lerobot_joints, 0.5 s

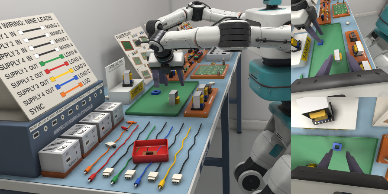R joints 108 32 -111 83 -73 82 -108, 524 -182 54, -1 0 -100, -41 -91 1, 56. L joints 103 34 -104 86 -41 64 -68, 467 18 105, -20 -63 -75, -95 30 0, 56. Torso joints 299. Base. Camera 546 1383 466, 3 -96 -29, -100 -1 -8
{"right_j1.pos": 108.2, "right_j2.pos": 31.5, "right_j3.pos": -110.9, "right_j4.pos": 83.0, "right_j5.pos": -72.6, "right_j6.pos": 81.9, "right_j7.pos": -108.5, "right_grip.pos": 43, "left_j1.pos": 102.6, "left_j2.pos": 33.9, "left_j3.pos": -103.8, "left_j4.pos": 86.2, "left_j5.pos": -41.5, "left_j6.pos": 64.4, "left_j7.pos": -67.9, "left_grip.pos": 44, "t1.pos": 299.4, "forward.pos": 0.0, "left.pos": 0.0, "turn_left.pos": 0.0}

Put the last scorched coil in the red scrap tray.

{"right_j1.pos": 105.3, "right_j2.pos": 28.7, "right_j3.pos": -110.9, "right_j4.pos": 77.8, "right_j5.pos": -73.8, "right_j6.pos": 80.2, "right_j7.pos": -110.6, "right_grip.pos": 43, "left_j1.pos": 118.5, "left_j2.pos": 19.1, "left_j3.pos": -110.1, "left_j4.pos": 99.8, "left_j5.pos": -49.9, "left_j6.pos": 59.1, "left_j7.pos": -40.7, "left_grip.pos": 44, "t1.pos": 298.2, "forward.pos": -0.2, "left.pos": 0.0, "turn_left.pos": 0.0}
